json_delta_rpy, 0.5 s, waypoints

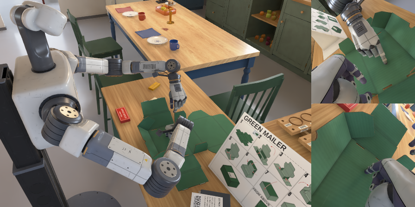R 510 -58 794, 1 0 -100, 8 100 0, 67, tips 17 -9 122, 16 102 125, 6 43 74, -10 40 66, -21 39 60. L 583 76 887, -10 4 -99, 3 100 4, 8, tips 15 -30 124, 15 -64 125, 7 -43 70, -10 -41 64, -22 -40 58. Base. Camera 123 -854 1700, 29 74 -60, 93 -38 -2

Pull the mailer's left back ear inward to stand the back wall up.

{"right": {"position": {"x": -2.1, "y": -4.8, "z": -16.0}, "rotation": {"roll": -1.9, "pitch": 0.6, "yaw": 0.7}, "grip": 0.54, "thumb": {"thumb_x": -3.9, "thumb_y": 1.1, "thumb_z": 0.0}, "index": {"index_x": 3.2, "index_y": -11.0, "index_z": 2.9}, "middle": {"middle_x": 0.0, "middle_y": 0.1, "middle_z": 0.5}, "ring": {"ring_x": -0.1, "ring_y": 0.3, "ring_z": 0.5}, "little": {"little_x": 0.4, "little_y": 0.0, "little_z": 0.7}}, "left": {"position": {"x": 41.4, "y": 1.5, "z": -40.5}, "rotation": {"roll": -2.3, "pitch": 0.1, "yaw": 0.0}, "grip": 0.08, "thumb": {"thumb_x": 0.1, "thumb_y": -0.3, "thumb_z": 0.0}, "index": {"index_x": -0.4, "index_y": 0.0, "index_z": 0.0}, "middle": {"middle_x": 0.1, "middle_y": 0.2, "middle_z": 3.8}, "ring": {"ring_x": 0.0, "ring_y": -0.1, "ring_z": 1.4}, "little": {"little_x": 1.1, "little_y": 0.1, "little_z": 1.2}}, "base": {"forward": 0.0, "left": -0.2, "turn_left": 0.0}}
